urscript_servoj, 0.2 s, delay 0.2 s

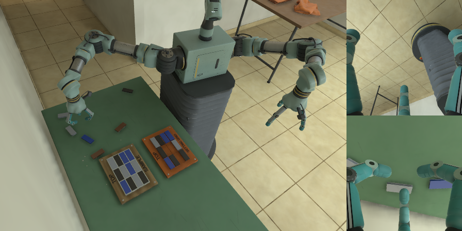R joints 82 132 -95 100 -114 93 118, 35 -680 845, 0 1 -100, 100 3 0, 45, tips 0 -30 132, 26 15 133, -27 15 133. L joints 117 24 -98 79 -108 121 -77, 533 129 1077, 0 0 -100, 0 -100 0, 142, tips 0 82 147, 71 -41 147, -71 -41 147. Torso joints 285. Base. Camera 910 -632 1830, -56 32 -76, 41 91 8
servoj([1.4287, 2.3054, -1.6600, 1.7442, -1.9906, 1.6299, 2.0525]) # right
rq_move(175) # right
set_thumb([0.000, -0.030, 0.132]) # right
set_index([0.026, 0.015, 0.133]) # right
set_middle([-0.027, 0.015, 0.133]) # right
servoj([2.0420, 0.4202, -1.7060, 1.3746, -1.8890, 2.1194, -1.3446]) # left
rq_move(0) # left
set_thumb([0.000, 0.082, 0.147]) # left
set_index([0.071, -0.041, 0.147]) # left
set_middle([-0.071, -0.041, 0.147]) # left
set_torso([0.285])
set_base([0.000, 0.000, 0.0000])

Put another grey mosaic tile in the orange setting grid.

servoj([1.4432, 2.3013, -1.7150, 1.4012, -1.9209, 1.6121, 1.8362]) # right
rq_move(173) # right
set_thumb([0.000, -0.031, 0.132]) # right
set_index([0.026, 0.015, 0.132]) # right
set_base([0.000, 0.000, 0.0003])
